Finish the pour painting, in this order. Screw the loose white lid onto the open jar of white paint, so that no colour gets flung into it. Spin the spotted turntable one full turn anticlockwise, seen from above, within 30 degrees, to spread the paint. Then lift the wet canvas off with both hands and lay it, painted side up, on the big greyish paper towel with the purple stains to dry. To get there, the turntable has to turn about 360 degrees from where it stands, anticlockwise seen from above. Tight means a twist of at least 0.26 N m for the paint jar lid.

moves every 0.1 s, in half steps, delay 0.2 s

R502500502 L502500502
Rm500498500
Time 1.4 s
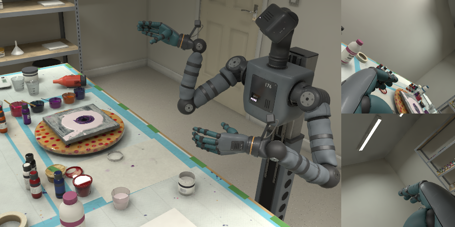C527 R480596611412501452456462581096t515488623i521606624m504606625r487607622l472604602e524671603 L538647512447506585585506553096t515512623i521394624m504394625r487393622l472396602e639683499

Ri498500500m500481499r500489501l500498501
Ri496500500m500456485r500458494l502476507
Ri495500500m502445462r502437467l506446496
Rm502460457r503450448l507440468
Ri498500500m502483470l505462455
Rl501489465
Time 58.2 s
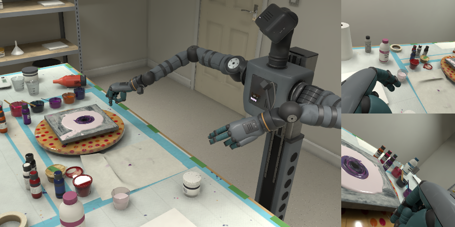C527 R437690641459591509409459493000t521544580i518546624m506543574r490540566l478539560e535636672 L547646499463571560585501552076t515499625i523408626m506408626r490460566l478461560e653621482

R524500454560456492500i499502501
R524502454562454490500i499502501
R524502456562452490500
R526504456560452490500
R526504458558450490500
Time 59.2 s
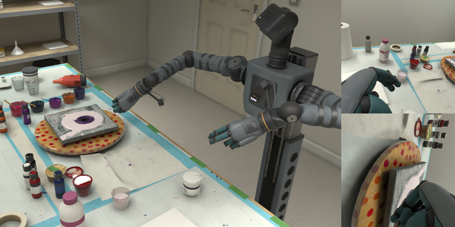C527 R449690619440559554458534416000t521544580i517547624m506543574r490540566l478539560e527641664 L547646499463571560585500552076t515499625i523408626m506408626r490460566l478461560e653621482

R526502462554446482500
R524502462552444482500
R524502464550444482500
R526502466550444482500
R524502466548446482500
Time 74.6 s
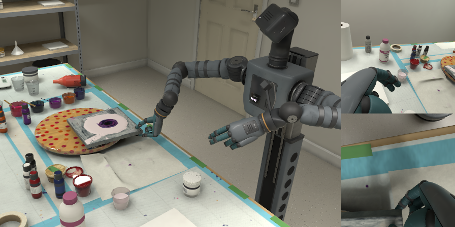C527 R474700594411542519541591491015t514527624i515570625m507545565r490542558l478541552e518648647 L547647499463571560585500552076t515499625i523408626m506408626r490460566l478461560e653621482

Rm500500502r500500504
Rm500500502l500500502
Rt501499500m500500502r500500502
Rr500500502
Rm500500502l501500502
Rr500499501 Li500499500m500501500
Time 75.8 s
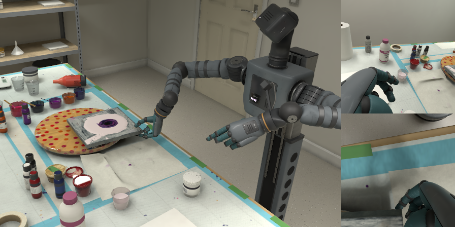C527 R474700594411542519541591491019t515523624i515571625m507543574r490540566l479540559e518648647 L547647499463571560585500552070t515509624i517397625m505449597r490460566l478461560e654621482

Lm500501496
hold
hold
R508500500 Lt500493502i500502501
R518500498e496492494 Lt500487502i499507502
R528500496e496494494 Lt500484501i499511501
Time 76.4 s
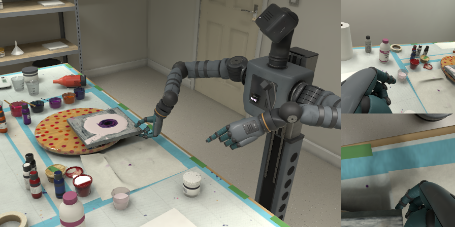C527 R474700594411542519541591491019t515523624i515571625m507543574r490540566l479540559e518648647 L547647499463571560585500552071t515512623i516395624m506456574r490460566l478461560e654621482

R532494494e498502494 Li500512501
R530482494 Lt500491500i500511500
R522464496 Lt500496500i500510500
R510446500498504500500 Lt500495500i500502500
R498434506492510502500 L500500504t500487499i500508500m500500498r500500498l501499498
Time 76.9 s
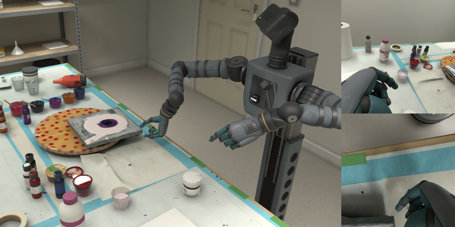C527 R481697593411542519541591491019t515523624i515571625m507543574r490540566l479540559e517647646 L547646499463571560585500552044t515493625i515411626m506456574r490460566l478461560e653621482

R482440512480522506500 L488502518502500500500t500498500i500502500m500500499r500499500l501500500
R468454518468534510500 L472502536504500500500t500494499i500510499m500500499r500500499l500500499
R454466524458544514500 L452504554506498502500t500505500i500499500m500500501r500500501l500500501
R444472528452552516500 L438508568508498504500e434458498
R442474530448554516500 L434508574510500504500e422452504
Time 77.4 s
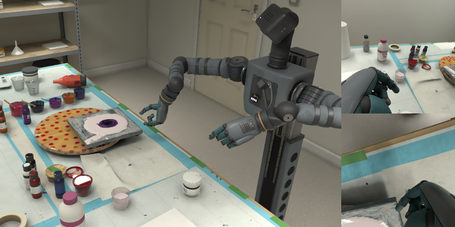C527 R477682596414542529532589466019t515523624i515571625m507543574r490540566l479540559e519642652 L543647504463569562585500552031t515485624i515421625m506456573r490460565l479461559e647617482

R442474530448554516500 L434506576510498504500
R444474530446554514500 L436506574508498504500t500501500e412466514
R444472530446554512500 L436506574508498504500e410484514
R444470532446554512500 L436506574510498504500
R444470532444554512500 L436506574512498504500
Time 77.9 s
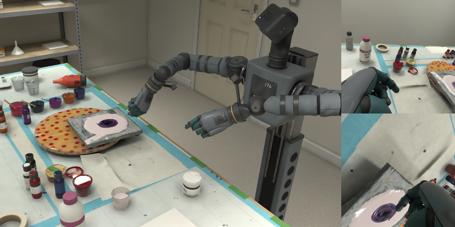C527 R462677604427549547495565424019t515523624i515571625m507543574r490540566l479540559e523641658 L526649522461564566585498552037t515489624i515417626m506456574r490460566l479461560e629608484

R444472532444552510500 L436506572510498504500
R444472532444552508500 L436506572510498506500
R444470534442552506500 L436506570510498506500e414536530
R444470534442550506500 L436506570510498504500e418528540
R444470534442550506500 L436506572510498504500e420534546
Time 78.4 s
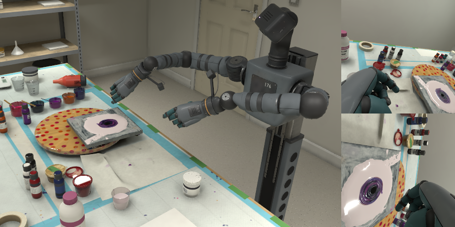C527 R444669614449573547443513419019t515523624i515571625m507543574r490540566l479540559e525639661 L505651545458555572585496553038t515489624i515417626m506456574r490460566l479461560e601615490

R446470534442550504500 L436508572510498504500e424538552
R446470536442550502500 L436508570508498504500e428534560
R446472536440548502500 L436506570508498504500e432532568
R446472536440548500500 L436506572510498504500e436534576
R448474536440548498500 L438506568508498504500e442544580
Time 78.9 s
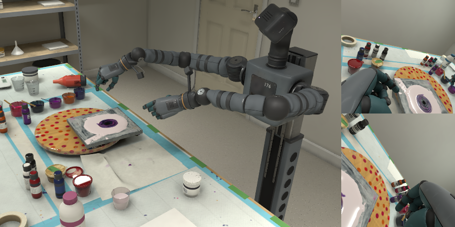C527 R429662623465591520412475459019t515523624i515571625m507543574r490540566l479540559e522640657 L486653566456547576585494553038t515489624i515417626m506456574r490460566l479461560e580623505

R448474536440548498500 L450504554506498504500e458548568
R450474536442546498500 L468504536506498504500e472536552
R462480528452536498500 L486502516e484520532
R476486520466526498500 Le492508516
R492490510484514500500 L504498498
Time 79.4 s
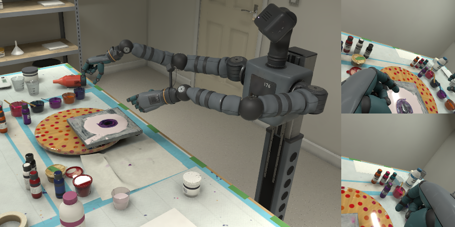C527 R413656632468593480406471518019t515523624i515571625m507543574r490540566l479540559e516637645 L471654581454541579585493553038t515489624i515417626m506456574r490460566l479461560e571632520

R502496502
R506498500
hold
R508500500500500500500
hold
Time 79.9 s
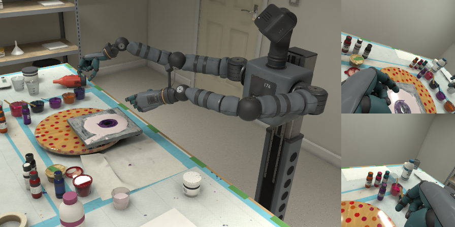C527 R410654633466590473408474529019t515523624i515571625m507543574r490540566l479540559e514635641 L471654581454540579584493553038t515489624i515417626m506456574r490460566l479461560e571632520

hold
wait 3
R508498498 L508498498
hold
hold
L506500500
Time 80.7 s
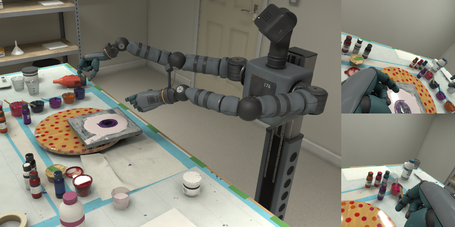C527 R410655633466590473408474529019t515523624i515571625m507543574r490540566l479540559e514635642 L471654581454540579584493553038t515489624i515417626m506456574r490460566l479461560e571632519

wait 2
Rt508503501i500504501m499500502
Rt532518496i501527499m499504522r500497508l500500502
Rt548539483i506554487m497539549r498515541l499501520
Rt542555466i508557477m497592536r493563553l491528543
Rt513560456i509542474m498599506r493597526l482570532
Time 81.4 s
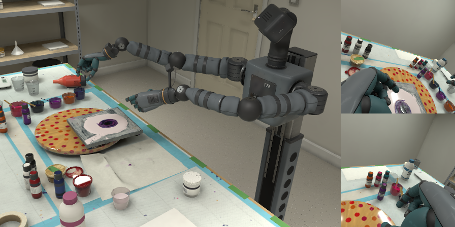C527 R410655633466590473408474529019t537532623i515588626m506544589r490538572l479539561e514635642 L471654581454540579584493553038t515489624i515417626m506456574r490460566l479461560e571632519

Rt490546465i507520484m502565482r495582494l482575507
Rt491523480i504508492l488549487
Rt494507495i500497504m501501498r500510492l498514492
Rt497491507i492472522m499475513r501488507l500500499
Rt491476514i490439529m500423511r503447515l504472512
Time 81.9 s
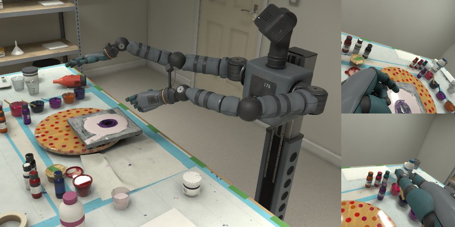C527 R410655633466590473408474529027t561602574i526641600m504647608r483637605l460616592e514635642 L471654581454540579584493553038t515489624i515417626m506456574r490460566l479461560e571632519

Rt481462511i494420519m502404474r506412489l513435500
Rt470455499i499437504m503431453r506424456l516430472
Rt474466494m502474459r504460453l510456460
Rt484481495i500488497l506488469
Rt493493498m500499495
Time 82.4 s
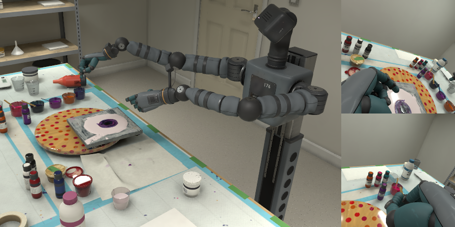C527 R410655633466590473408474529000t530553584i517553626m506544580r490541577l475539573e514635642 L471654581454540579584493553038t515489624i515417626m506456574r490460566l479461560e571632519

Rt496496498i500496499r500500494l501500495
R508502498 L506504500
R508512498i500499500e498508494 L506514500e498516506
R506526500e498522494 L504526498e498528506
R506538500e498534494 L504538498e498538506
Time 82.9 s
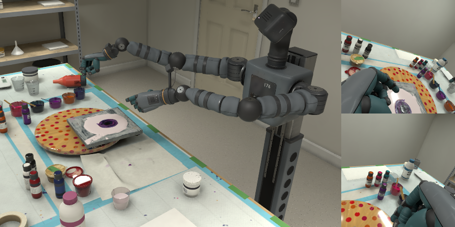C527 R410656633466590473408474529000t521544580i517548624m506543575r490540566l478539560e514636642 L472656581454540579584493553038t515489624i515417626m506456574r490460566l479461560e571634519

R508546500e498544494 L504548500e498548506
R508548498e498546494 L506548500e498550506
R508540498e498540494 L506540500e498542506
R508534498e498536492 L506536500e498538506
R508536500e496538490 L506538500e496538508
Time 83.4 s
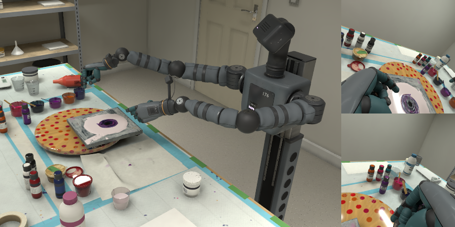C527 R410668633466590473408474529000t521544580i517548625m506543575r490540566l478539560e515648642 L471668581454540579584493553038t515489624i515417626m506456574r490460566l479461560e571646519

R506542500e496540492 L504542500e496542508
R506544498e498542492 L504544500e496546508
R506542500e498544492 L506544500e498546506
R508540498e498544492 L506542500e498544506
R508542498e498542492 L504542500e498544506
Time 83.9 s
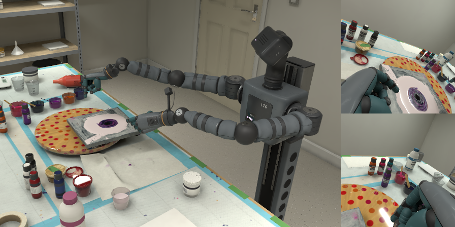C527 R410680633466590473408474529000t521544580i517548625m506543575r490540566l478539560e515659642 L471680581454540579584493553038t515489624i515417626m506456574r490460566l479461560e571658519

R508536500e496536494 L504534500e496538506
R506532498e498532492 L504532500e498534506
R506530498e496532490 L506532500e498532506
R506522498e496528488 L506524500e498526506
R508508500 L504510500e498512506
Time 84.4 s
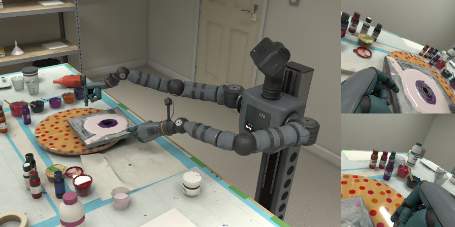C527 R410691633466590473408474529000t521544580i517548625m506543575r490540566l478539560e514670642 L472690581454540579584493553038t515489624i515417626m506456574r490460566l479461560e571668519

R508500500 Le498504506
hold
hold
hold
R510512496 L502512500
R514524494500502500500 L498526502500500498500
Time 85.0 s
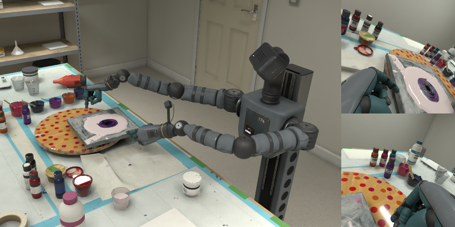C527 R410692633466590473408474529000t521544580i517548625m506543575r490540566l478539560e514672642 L471692581454540579584493553038t515489624i515417626m506456574r490460566l479461560e571670519

R512532496 L498534502e494538516
R508536498 L500536504
R508532496 L502534504
R508522494 L500524508
R508512494 L500514508
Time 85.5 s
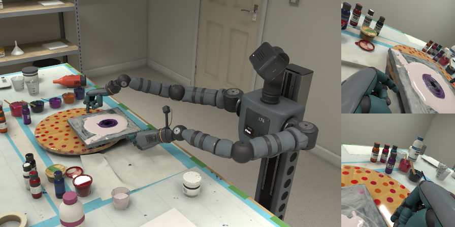C527 R411700633466590473408474530000t521544580i517548625m506543575r490540566l478539560e516677646 L470700582454541579584492553038t515489624i515417626m506456574r490460566l479461560e570678522

R510510492 L500506510
R510510490 L498502508
R508510490 L496502508
R510510490t499498501 L496500506
R514510492502500500500 L498498506
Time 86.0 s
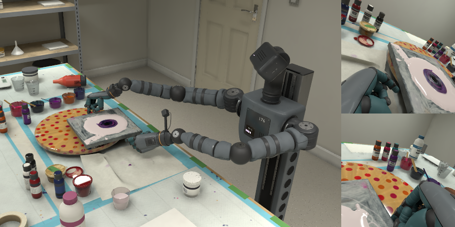C527 R413701631466590473408474530000t522545580i517548625m506543575r490540566l478539560e517678648 L469702584454541579584492553039t514491624i515417626m506456574r490460566l479461560e569679525

R514510492 L498498506
R514510492t499497502 L498500504t502497500
Ri501496499
Lt502494500i500503499
Rt499496502 Lt502490500i501508499m500500498r500500498l500500498
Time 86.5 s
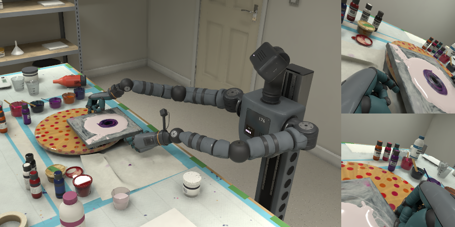C527 R415701630465590473408474530000t521546579i516553626m506543575r490540566l478539560e518679650 L468703585454541579585492553040t513492624i515417626m506456574r490460566l479461560e569679526

Ri501493498 Lt502485500i501512499m500500497r500500497l501500497
Ri501493498 Lt502491500i500505500m500500497r500500497
R506508496498502496500i501492497 L502496502502502498500t502498500i500499500m500500497r500500497l501500497
R506508496494504490500t499497502i501492497 L502494502504504494500t502504500i500495500m500500497r500500497
R506506496492506488500i501492497 L502492502506502494500i500495500m500500497r500499498l500499498
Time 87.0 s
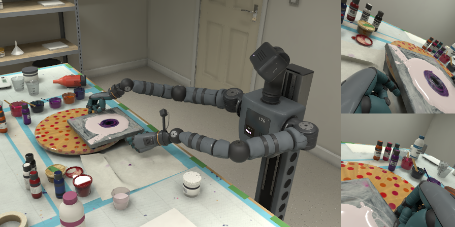C527 R415701630466590473408474530000t521544580i517551626m506543575r490540566l478539560e518679650 L468703585454541579584492553024t513481624i515426625m506456571r490460563l479461557e569678527

R508504494492506490500 L504494502506500494500t502504500i500496500m500500499e498502508
R508502494492506490500i501492497 L506496502502496496500m500500501r500499501l500500501
R508498494490506488500 L506496504500492498500t503501501i500498501m500500502
R508496494490506490500t500499501 L504496504502490500500t503501501i500498501m500500506r500500502l500500502
R508494492492504490500t500501500 L504498504502492500500t505501500i500497500r500500502l500500502
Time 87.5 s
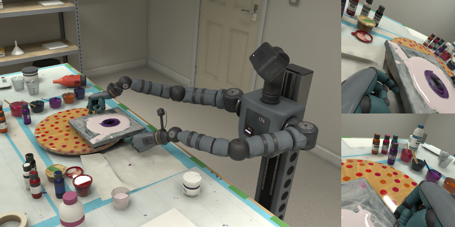C527 R415701629473591468408485537000t520543581i517549625m506543575r490540566l478539560e516677646 L467702585457541581584486552034t512488624i515420625m506456568r490459561l479460555e569677527

R508494492496502494500t501502499 L504498504t506499500
Lt507497501r500500502l500500502
Lt508495501i500499500
Rt500501499 Lr500500502
Lt508493500
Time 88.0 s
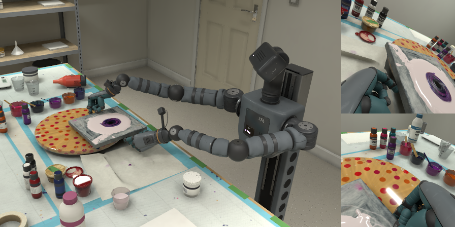C527 R416701629478591464409494541000t521544581i517550625m506543575r490540566l478539560e515675643 L467702585454541579582486556042t512494624i515417625m506456574r490459565l478460559e569678527

R508494494i502491497 L502492500t508493500r500501501l500501501
R508488494i502490497 L502486500t508492500
R508480494 L504480500t508493500
R510476492i502487495 L506476498t508493500
R514474488 L510474496t507493500
R516474484 L512476494t505493500
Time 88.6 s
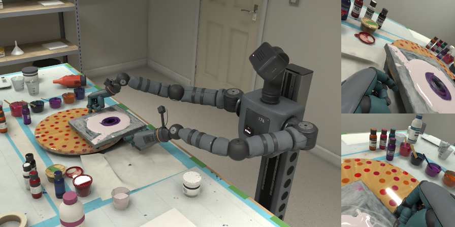C527 R416699629478591464409494541000t521544580i517551626m506543575r490540566l478539560e515674642 L468699585454541579582486556040t516491624i515416625m506456574r490460566l478461560e569677527

R514482492i501491496 L510484494
Ri500493497 L506492498t497502500
Lt494504500
Ri500496498 Lt495505500
Li502501500
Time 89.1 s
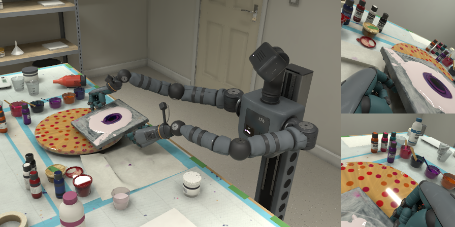C527 R418695627478591464409494541000t521544580i518543623m506543575r490540566l478539560e515674644 L469696584453540578581485556034t519486624i514416625m506456574r490460566l478461560e569675525

Ri499500500 Lt500503500i501501500
Ri499505502
Ri499506502
Rt505505503i498517505m500500504r500500501 Li499500500
Rt519519508i496547503m499508528r500498513l500499504 L506498500
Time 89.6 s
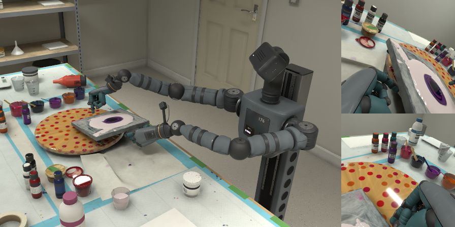C527 R418695627478591464409494540000t521544580i518544623m506543575r490540566l478539560e515674643 L469696584453540578581486556038t514490624i516417625m506456574r490460566l478461560e569675525

Rt529534507i502575490m497549550r497521545l497505525
Rt529542498i509575474m498593532r493572549l488538543 Lt502501501
Rt517541485i508553469m499593500r493601516l486576526 L504498500
R506498498t505528484i508524480m501557480r495582484l485576498
Rt496516487i504508491l489544482
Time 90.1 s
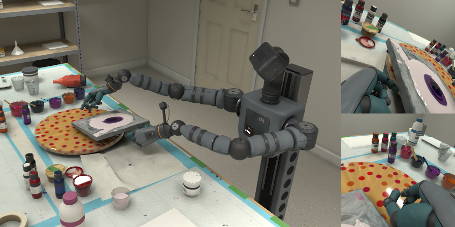C527 R418695627478591464409494540022t555583588i521627613m503613626r485585622l475559599e515673643 L469696584453540578581486556039t514491625i515417625m506456574r490460566l478461560e569675525

Rt497505495i502494505m501502498r500510491l497514488 Lt503499500
Rt501499501i499473514m500483510r501493505l500500499
Rt505495504i498452511m500458512r503469516l503485509
Rt507493506i498451499m500447503r504447511l505467510
Rt507494503i499470494m500459495r503451500l506457502 Lt502499499
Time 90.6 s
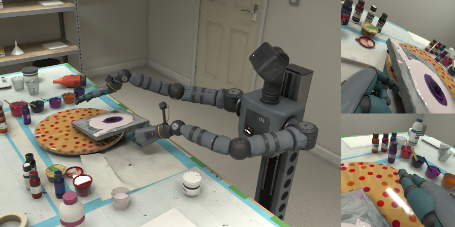C527 R418695627478591464409494540011t557603574i525623611m505636615r483638604l461619589e515674643 L468696584453540579581486556038t515490625i515417625m506456574r490460566l478461560e569675525

Rr502468491l504468496
Rt503498501i500496497m500493496l502484496
Rt501499501m500497497r500495497l501494497
R506498498502500500500l501497498 Lt502501500
R506506494514504500500 L506502498498500500500
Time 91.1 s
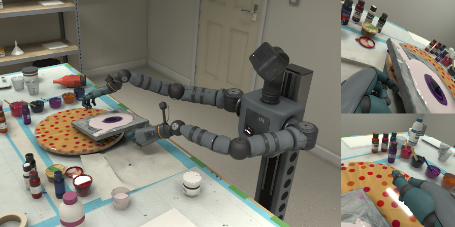C527 R418695627478591464409494540000t564596579i523582607m505586613r487580606l468572593e515674644 L468696584453540578581486556037t515489624i515417625m506456574r490460566l478461560e569675525

R506514486528510502500 L508508496494500500500
R508520480534514502500 L508516494490498498500
R508522480536514502500 L508520494488498498500t501501501
R508520482536512500500 L510522496486498500500t501501501
R508520482534512500500 L508524496484498500500
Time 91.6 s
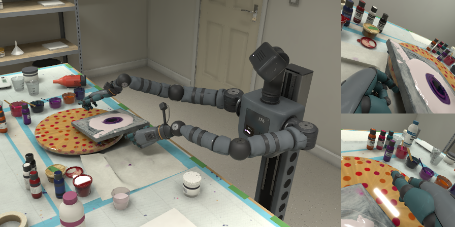C527 R418699624475596486412484545000t564596579i523581605m505584611r487579606l469569591e514676640 L469698583453545576581488558037t516489624i515417625m506456574r490460566l478461560e569675525

R508520484530512502500 L508524496484498498500
R506520488526510502500 L508522496484498498500
R508518490518506500500 L506516498488498500500
R508518492508502500500 L504510500494498500500
R508518492504500500500 L504504500
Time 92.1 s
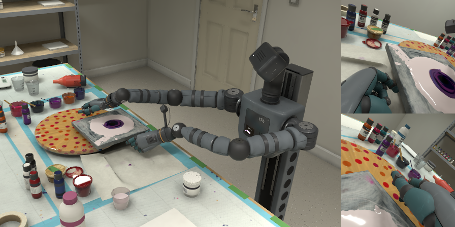C527 R419705621474595516418470548000t564596579i523581605m505584611r487578606l469569591e512678632 L470706582452556567580496560038t515490625i515417625m506456574r490460566l478461560e569676526

R508518494 L506500498498500500500
R508514496
R506512500 L504498500
Lt501499499
Rt500499501
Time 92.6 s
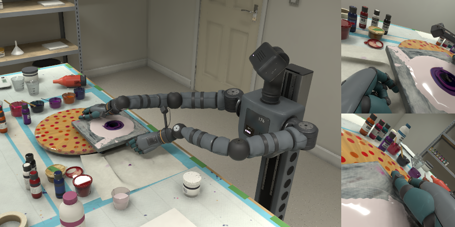C527 R420709620475595519418469547000t564596579i523581605m505584611r487578606l469569591e512680632 L470707582451558566580498561038t515490625i515417625m506456574r490460566l478461560e569677526

R504502500t500499502
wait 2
R504502498t500498503
R502504494
R502504492
R502504492t502497503 Lt500500501
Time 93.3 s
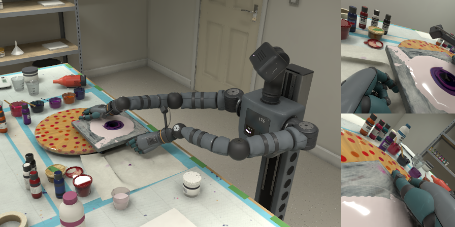C527 R419710620474595518418468547000t563597579i523581605m505584611r487578606l469569591e512680632 L470707582451558566580498561037t515489624i515417625m506456574r490460566l478461560e569677527

R502504494t503496503
Rt504496503
Rt504495503
Rt505495503
R504504498500500498500t505495504 Lt501500500
R506504498498500502500
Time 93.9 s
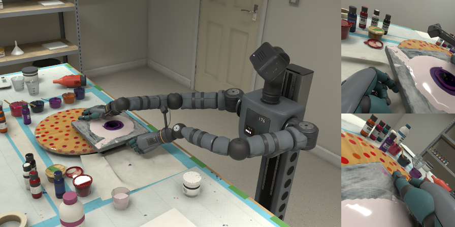C527 R419710619473595518418468548000t562597579i523581605m505584611r487578606l469569591e512680630 L470707582451558566580498561038t515490625i515417625m506456574r490460566l478461560e569677527

R506502498496500506500t505495504
R508502498496498504500 L504498498500500498500
R508502496 L504496498498500498500
R510498492496500498500 L504492498496500496500
R510494490490500494500t503497502 L506490498494500494500
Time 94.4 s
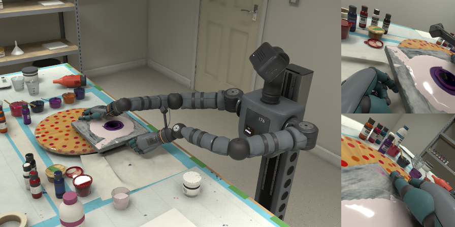C527 R419710618469594515420466549000t565595581i523581605m505585611r487578606l469569591e513681633 L470707581452558565580498561038t514490625i515417625m506456574r490460566l478461560e569676527

R512488486482500490500t502498501 L508486492490500494500
R514484480478500488500t502498500 L512482486490500494500t502499499
R514480474476500488500t498502498i499498499m500499501 L514478480490500492500t503499499
R514476474478500488500t497503498 L512478480490500492500i501499500
R512484484486500494500t497503498 L508486488t502499500
